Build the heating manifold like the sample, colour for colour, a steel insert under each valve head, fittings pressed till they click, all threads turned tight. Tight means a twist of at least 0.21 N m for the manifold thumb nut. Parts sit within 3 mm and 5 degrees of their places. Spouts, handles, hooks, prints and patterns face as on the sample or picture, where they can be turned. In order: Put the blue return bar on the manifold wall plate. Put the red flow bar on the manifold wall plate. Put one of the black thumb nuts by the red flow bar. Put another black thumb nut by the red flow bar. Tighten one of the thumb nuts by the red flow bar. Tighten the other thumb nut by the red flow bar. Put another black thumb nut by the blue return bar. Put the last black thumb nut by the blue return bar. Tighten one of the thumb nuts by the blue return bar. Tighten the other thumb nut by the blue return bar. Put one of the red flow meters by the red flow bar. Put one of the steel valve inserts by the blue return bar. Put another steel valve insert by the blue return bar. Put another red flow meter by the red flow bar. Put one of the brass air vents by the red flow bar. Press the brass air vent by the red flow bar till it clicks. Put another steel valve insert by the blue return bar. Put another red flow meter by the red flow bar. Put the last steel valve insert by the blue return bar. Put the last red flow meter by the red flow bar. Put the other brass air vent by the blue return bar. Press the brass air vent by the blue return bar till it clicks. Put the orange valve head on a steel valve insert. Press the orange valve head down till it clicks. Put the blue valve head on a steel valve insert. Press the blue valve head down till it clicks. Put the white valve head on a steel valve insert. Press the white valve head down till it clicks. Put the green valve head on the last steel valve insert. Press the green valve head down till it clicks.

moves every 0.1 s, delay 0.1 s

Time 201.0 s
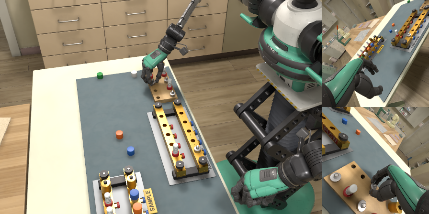C541 R491722559496600498412496453017t515529625i524559626m506563626r490540566l478539559e558641637 L558691389500600500598500480042t515482624i524425626m506425625r491460566l479461560e662639402

R500491501t502517494i498494497m500492496
R500482499t501514496i498494498m499493497r500500497l501500497
R502475496t501512496r500500497
R505473486t501513496r500500497l500500498
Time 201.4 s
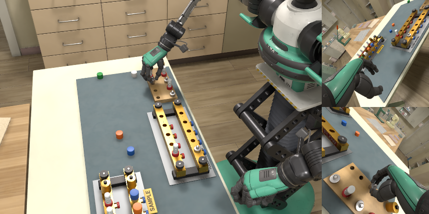C541 R491716558496600498412496453015t515531624i523560625m506562625r490540563l479540556e560641638 L558691389500600500598500480042t515482624i524425626m506425625r491460566l479461560e662639402

R511478472t501515495i499493497m500493497r500500497l500500498
R515484458r500500497l500500498
R519489450l500501498e467498481
R520492447t501514496r500501497l500501498
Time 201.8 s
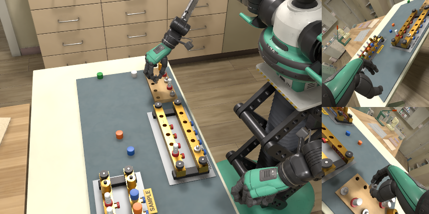C541 R497709544496600498412496453014t515532624i524560625m506562625r491540559l479540554e552640633 L558691389500600500598500480042t515482624i524425626m506425625r491460566l479461560e662639402

R521493447
R522495447l500501498
R522494447499500500500r499501499
R521494446e463501454
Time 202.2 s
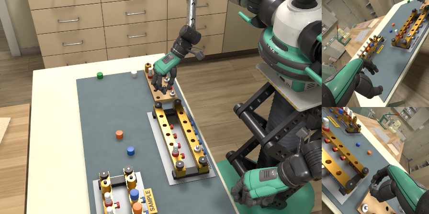C541 R506706523496600498412496453014t515532624i524560625m506562625r490541557l478541552e536641619 L558691389500600500598500480042t515482624i524425626m506425625r491460566l479461560e662639402

R521494446e465499447
R521494447t500514495r500501499
R521494447
R521494447
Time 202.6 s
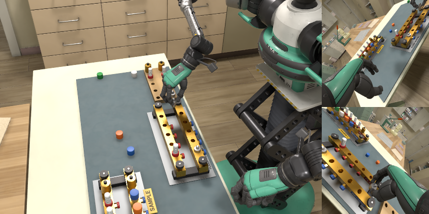C541 R513704504497600498412496453014t515532624i524560625m506562625r490542556l478541551e526641603 L558691389500600500598500480042t515482624i524425626m506425625r491460566l479461560e662639402

R522495447e485502439
R522496447e490501439
R521497447e495501441
R519502453
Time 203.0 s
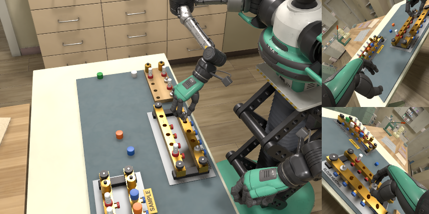C541 R523703480497600499412497453014t515532624i524559625m506562625r490542556l478541551e519642573 L558691389500600500598500480042t515482624i524425626m506425625r491460566l479461560e662639402

R515507462
R510513476
R505515489499500501500
R502512497
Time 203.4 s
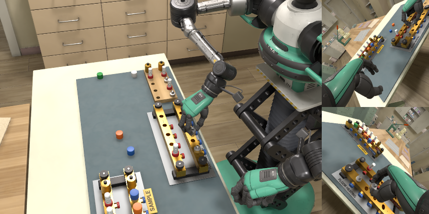C541 R527707468496600498412496453014t515532624i524559625m506562625r490542556l478541551e520646561 L558691389500600500598500480042t515482624i524425626m506425625r491460566l479461560e662639402

hold
R500501501
R500500501
hold
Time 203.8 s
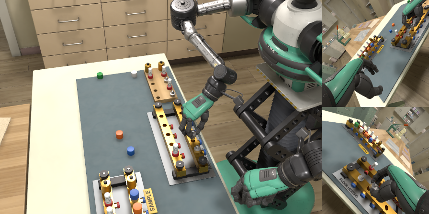C541 R527709468496600498412495453014t515532624i524559625m506562625r490542556l478541551e520647561 L558691389500600500598500480042t515482624i524425626m506425625r491460566l479461560e662639402

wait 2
R501500500
R502500500
R502502500
R501503500
R500504500
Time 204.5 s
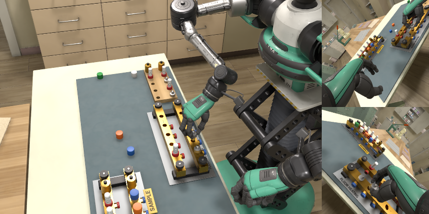C541 R528710468496600498412496453014t515532624i524559625m506562625r490542556l478541551e520648560 L558691389500600500598500480042t515482624i524425626m506425625r491460566l479461560e662639402

R500504500
R500505500
R500505500
hold
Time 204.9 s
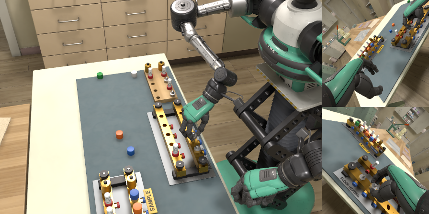C541 R528711468496600498412495453014t515532624i524559625m506562625r490542556l478541551e521648560 L558691389500600500598500480042t515482624i524425626m506425625r491460566l479461560e662639402

hold
hold
R501505500t501521493i498490497m500489495r500501500e500499498
R501509500t502525491i498488496m500487494
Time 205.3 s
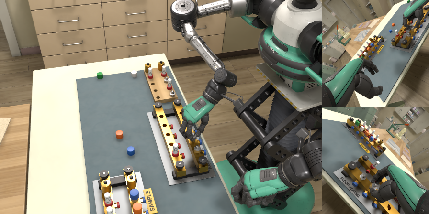C541 R528712468496600498412495453014t514532624i524559625m506562625r490542556l478541551e521648560 L558691389500600500598500480042t515482624i524425626m506425625r491460566l479461560e662639402

R500511501t502526490
R500512501
R500512501
R500511501
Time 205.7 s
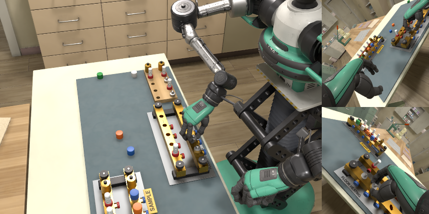C541 R528715468496600498412495453013t514532624i524558625m507562624r490543556l478541551e521650560 L558691389500600500598500480042t515482624i524425626m506425625r491460566l479461560e662639402

R500509501
R500508501
R500505501
R500502501t502520493i498491497m499490496
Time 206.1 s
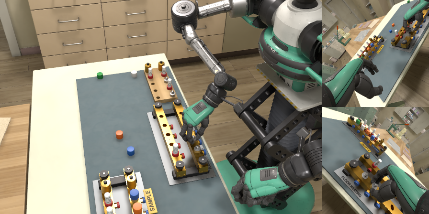C541 R528715468495600497412495453013t514532624i524558625m507562624r490543556l478541551e521650560 L558691389500600500598500480042t515482624i524425626m506425625r491460566l479461560e662639402

R500500501t501507498i499497499m500496499
R500499501t500499500i500501500m500501500
Rt500499500i500501500
Rt500498500i500501500m500501500
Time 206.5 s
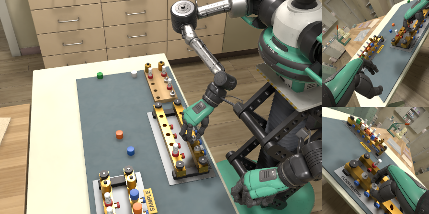C541 R528715468496600498412495453017t514530624i524561625m507564625r490543556l478541551e521650560 L558691389500600500598500480042t515482624i524425626m506425625r491460566l479461560e662639402

Rt500498500i500502500m500502500
Rt500494500i500507500m500505500r500499501l500499501
Ri499509500m500507500r500498504l500499504
Ri499507500m500504500r500499503l500499503
R500498500t501499500i500503500m500501500r500499507l501499506
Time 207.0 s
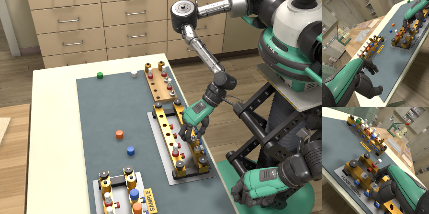C541 R528715468496600498412496453029t514525624i524568625m507570625r490541559l478540554e521650560 L558691389500600500598500480042t515482624i524425626m506425625r491460566l479461560e662639402

R500492500r500499505
R499485503t501498500i500502500m500501500r500499505l501499504
R495482513e496487515
R490483526r500500502
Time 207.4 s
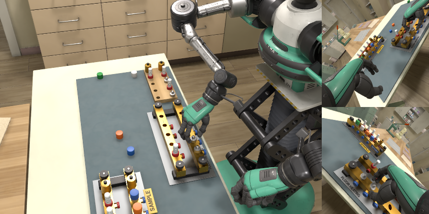C541 R527711469496600498412495453032t515524624i524571625m507570625r490540565l479539559e520647562 L558691389500600500598500480042t515482624i524425626m506425625r491460566l479461560e662639402

R484487539
R481491548501500499500
R479494553t500499501e504490559
R479496554e509489560
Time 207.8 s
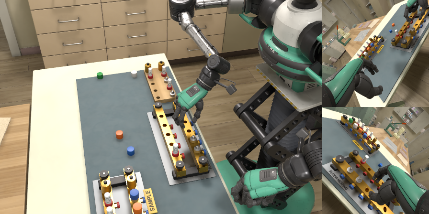C541 R521706485496600498412496453034t515523624i524572625m507571625r490540566l479539559e520643582 L558691389500600501598500480042t515482624i524425626m506425625r491460566l479461560e662639402

R480497553e514491560
R480499553e520495559
R479499553e525495558
R479499554e531495556
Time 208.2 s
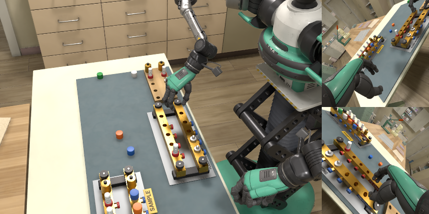C541 R513705507496600498412496453035t515522625i524572625m507571625r490540566l479539559e528640606 L558691389500600501598500480042t515482624i524425626m506425625r491460566l479461560e662639402

R480499554501500499500e535497553
R479498554e539496549
R479500554
R479499553
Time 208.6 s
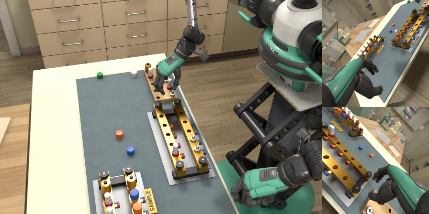C541 R504705528497600498412497452035t515522625i523572625m507571625r490540566l479539559e543639626 L558691389500600500598500480042t515482624i524425626m506425625r491460566l479461560e662639402

R480499553
R480500554500500499500
R480501554
R480503552501500499500
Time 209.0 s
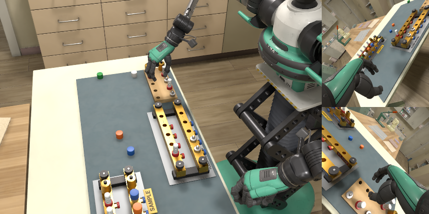C541 R496705550497600498412497452035t515522625i523572625m507571625r490540566l479539559e560640638 L558691389500600500598500480042t515482624i524425626m506425625r491460566l479461560e662639402

R481505549
R483509543
R489515530
R494520517
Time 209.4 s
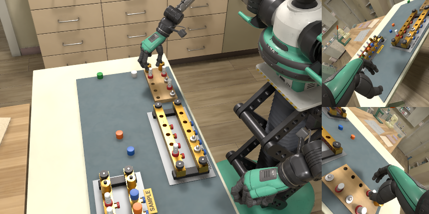C541 R489706567498600499412497453035t515522625i523572625m507571625r490540566l479539559e567639641 L558691389500600500598500480042t515482624i524425626m506425625r491460566l479461560e662639402

R498520506
R499516502
R500509500
R500503500
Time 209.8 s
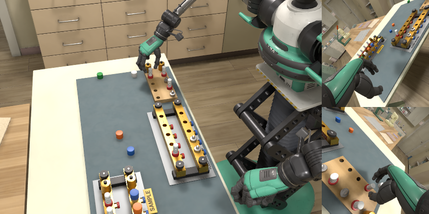C541 R488715571498600499412498453035t515522625i523572625m507571625r490540566l479539559e567640641 L558691389500600500598500480042t515482624i524425626m506425625r491460566l479461560e662639402

hold
hold
R501503498t500504500i500497500m500497500
R501506497t500504499i500499500m500499500
R501509498t501509498i500497499m500497499r500500498l500500499
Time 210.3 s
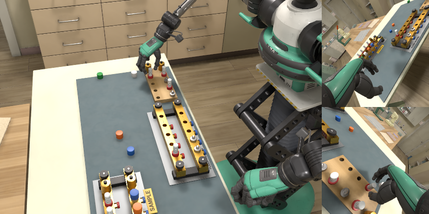C541 R488716571498600499412498453032t515523625i523570625m507570625r490540566l479539559e566640640 L558691389500600500598500480042t515482624i524425626m506425625r491460566l479461560e662639402

R500508499t500504500i500496500m500496500r499500500l500500501
R501506500
R501503500t499501501i500497501m500497501r500500501l500500501
Rt500503500i500496500m500496500
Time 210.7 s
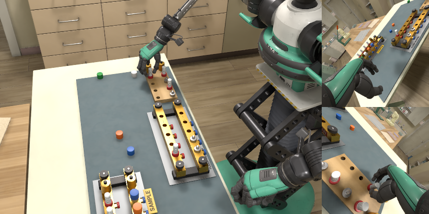C541 R488718571498600499412498453023t515528624i523567625m507566625r490540566l479539560e565640640 L558691389500600500598500480042t515482624i524425626m506425625r491460566l479461560e662639402

Rt500504500i500495500m500495500
R500500500t500504500i500494500m500495500
Rt500504500i500495500m500495500
Rt500504500i500495500m500495500
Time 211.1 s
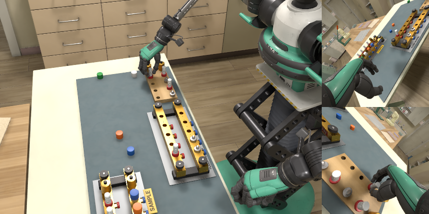C541 R488719571498600499412498453013t515532624i524561626m507561625r490540566l479539560e565640640 L558691389500600500598500480042t515482624i524425626m506425625r491460566l479461560e662639402

Rt499500500i500494500m500497500
Rt500499500i500495500m499500500
Ri500494499
Rt501508498i500498499m500497499l500500499
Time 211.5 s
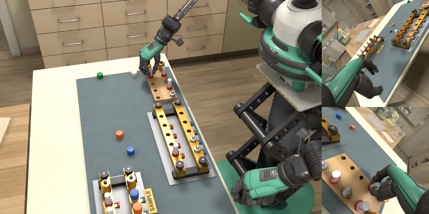C541 R488719570498600499412498453011t515531625i524556626m506559626r490540566l479539560e565640640 L558691389500600500598500480042t515482624i524425626m506425625r491460566l479461560e662639402

R500497500t501513497i499497499m500494498r500500497l501500497
R500490500t501511497i499499499m500495498
R500481498t501510497i499496498r500500497
R500473496t501511497i499495498m500494498r500500497l501500497
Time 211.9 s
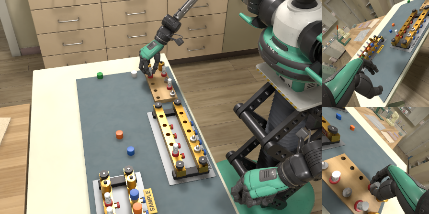C541 R488717571498600499412498453008t515534625i524556626m506558626r490540564l479539558e566640640 L558691389500600500598500480042t515482624i524425626m506425625r491460566l479461560e662639402

R502471488t501512496i498494497m500493497r500500497
R505473475i498494498r500500497
R507479461r500500497l500500498
R509485451l500500498
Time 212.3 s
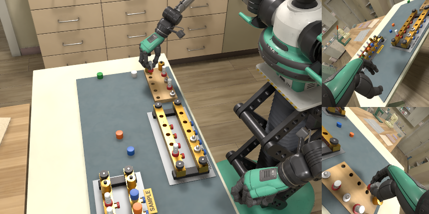C541 R489706564498600499412497453008t515534624i524556625m507558626r490540560l479539555e564639639 L558691389500600500598500480042t515482624i524425626m506425625r491460566l479461560e662639402

R510491445t501513496r500501497
R511495443l500501498e458497476
R510496442t501514495i499493497m499492496e455494469
R510495443r499501499e456493464
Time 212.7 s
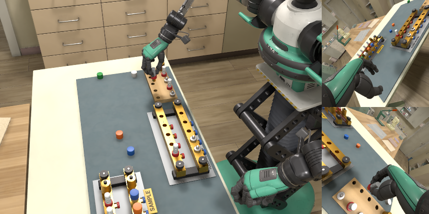C541 R494702542498600499412498453008t515534624i524556626m507558626r491541557l479540552e547638630 L558691389500600500598500480042t515482624i524425626m506425625r491460566l479461560e662639402

R511497443t501515495l500501499e458497460
R511497443499500501500r499501499e462498458
R511497443t502516495m500492496r500502499l500501500e465499454
R512495443l500501500e468497448
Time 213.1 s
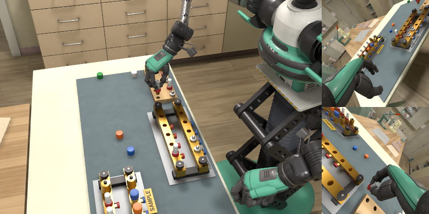C541 R498701519498600499412498452007t515535624i524555625m506558625r490542556l478541551e531637612 L558691389500600500598500480042t515482624i524425626m506425625r491460566l479461560e662639402

R512497444
R511496443
R511496443
R512497443e487500443
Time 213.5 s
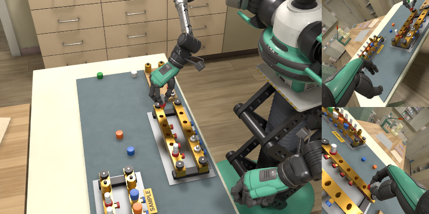C541 R502700496498600499412498452007t516535624i524556625m506558625r490543556l478542551e521637590 L558691389500600500598500480042t515482624i524425626m506425625r491460566l479461560e662639402

R512498444e492500442
R511499445e496501443
R510505450e500506448
R508509459e502508459
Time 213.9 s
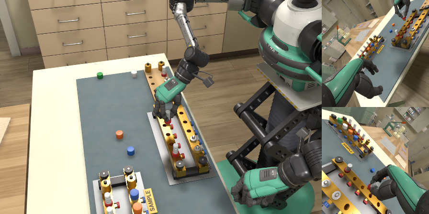C541 R507700473498600499412498452007t516535624i524556625m506558625r490543556l478542551e519638568 L558692389500600500598500480042t515482624i524425626m506425625r491460566l479461560e662639402

R505512473e503508472
R503515488
R501512497
hold
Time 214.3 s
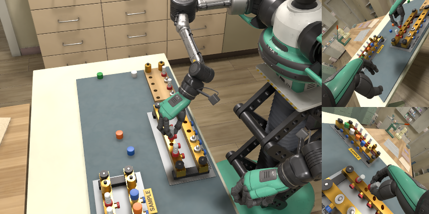C541 R509705464498600499412498453007t516535624i524556625m506558625r490543556l478542551e520641560 L558691389500600500598500480042t515482624i524425626m506425625r491460566l479461560e662639402

hold
hold
R500501501
R501503502
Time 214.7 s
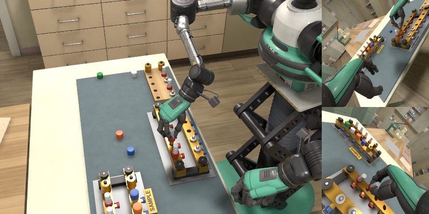C541 R509706464498600499412497452007t516535624i524556625m506558625r490543556l478542551e520642560 L558691389500600500598500480042t515482624i524425626m506425625r491460566l479461560e662639402

R501505502
R501506501
R500506500
R500506500
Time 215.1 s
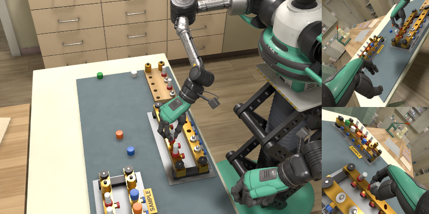C541 R509708464498600499412498452007t516535624i524556625m506558625r490543556l478542551e520643560 L558691389500600500598500480042t515482624i524425626m506425625r491460566l479461560e662639402

hold
R500501500
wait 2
R500503500
R500507500
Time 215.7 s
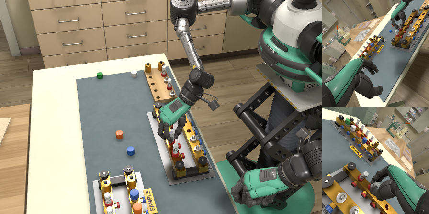C541 R509709464498600499412498452007t516535624i524556625m506558625r490543556l478542551e520644560 L558691389500600500598500480042t515482624i524425626m506425625r491460566l479461560e662639402

R500510500
R500510500
R500511501
R500513501
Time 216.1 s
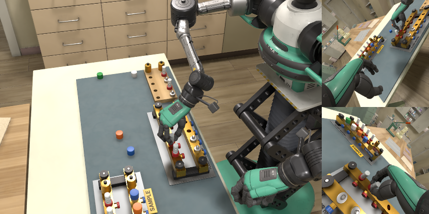C541 R509712464497600498412497452007t516535624i524555625m506557625r490543556l478542551e520645560 L558691389500600500598500480042t515482624i524425626m506425625r491460566l479461560e662639402

R500515501
R500516501
R500516501
R500515501
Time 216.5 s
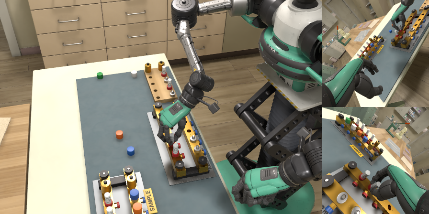C541 R509712464497600498412496453007t515534624i524555625m506557623r490543556l478542551e520646560 L558691389500600500598500480042t515482624i524425626m506425625r491460566l479461560e662639402

R500509501e501500497
R500503501e500496499
R500502501
hold
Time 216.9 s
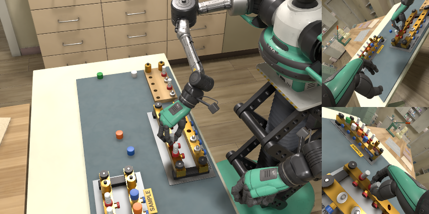C541 R509712464497600499412497452007t516534624i524555625m506557624r490543556l478542551e520645559 L558691389500600500598500480042t515482624i524425626m506425625r491460566l479461560e662639402

hold
hold
hold
R500500500t500513496i498494498m499494498
R500497500t500511497i498495499
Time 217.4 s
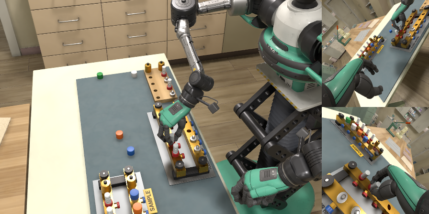C541 R509712464498600499412497452007t516534624i524555625m506557624r490543556l478542551e520644560 L558691389500600500598500480042t515482624i524425626m506425625r491460566l479461560e662639402

R500497500t500510497i499496499m500495499
Rt500509498
Rt500509498
Rt500508498i499497499m500496498
Rr500500501
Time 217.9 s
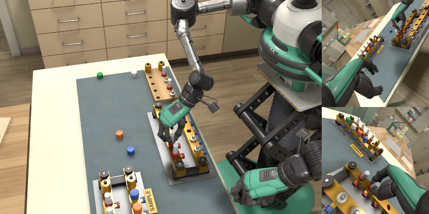C541 R509711464498600499412498452009t515533625i524556625m506558625r490543557l478542551e520644560 L558691389500600500598500480042t515482624i524425626m506425625r491460566l479461560e662639402

Rt500504499i499499499m500498499
R500500501t500501500i501500500m500500501r500500499
Rt500499500i500501500m500501500r500500499
Rt500498500i500501500m500502500
R500496500t500498500i500502500m500502500
R500488500t500497500i500503500m500503500
R500477503t500496500i500506500m500504500r500500501l500500501
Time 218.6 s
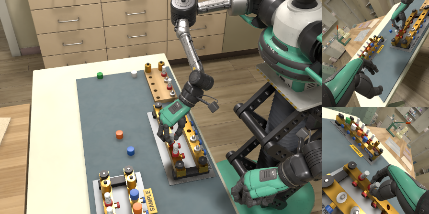C541 R509710464498600499412497452014t516531625i524558626m506561626r490543556l478542551e520643560 L558691389500600500598500480042t515482624i524425626m506425625r491460566l479461560e662639402

R499469507t500492500i500511500m500509500r500500503l501498503
R497468515t500488499i500515500m500513500r500499503l501498505
R494473525i500512500m500511500r500498506l500499503e497483526
R492481536r500499504l500500502e498486537
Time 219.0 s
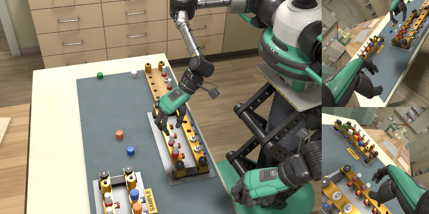C541 R508698470498600499412497452038t515520625i524573626m506573626r490542560l479540555e519638567 L558691389500600501598500480042t515482624i524425626m506425625r491460566l479461560e662639402

R490489546r499500504l500500502e501491545
R490496552r500500502e504496552
R489502555r500500502l500500502e508499555
R489506556r500500502l500500502e512502554
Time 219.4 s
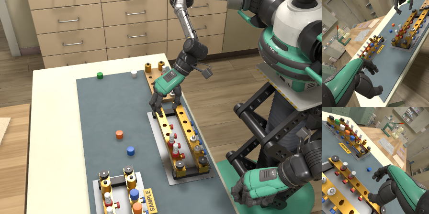C541 R504696489497600499412497452043t515517624i524575626m506575626r490541564l478540557e520635587 L558692389500600500598500479042t515482624i524425626m506425625r491460566l479461560e662639402

R488506556t500501500r500500502e518502556
R488507557501500499500r500499501e522503553
R489507557r500499501l501500501e527503553
R489509557e530504549
